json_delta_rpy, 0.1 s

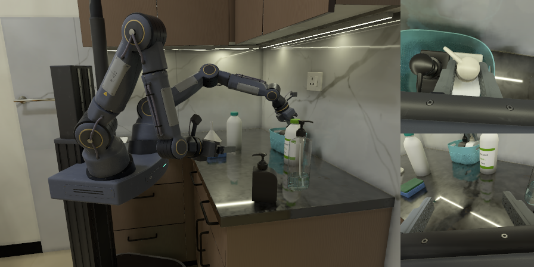R 426 -43 158, 46 86 -21, 88 -47 0, 101. L 725 438 128, 51 26 -82, 45 -89 -1, 32. Base. Camera 576 -926 411, -23 95 -22, 97 23 -3

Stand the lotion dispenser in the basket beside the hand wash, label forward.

{"left": {"grip": 0.00}}
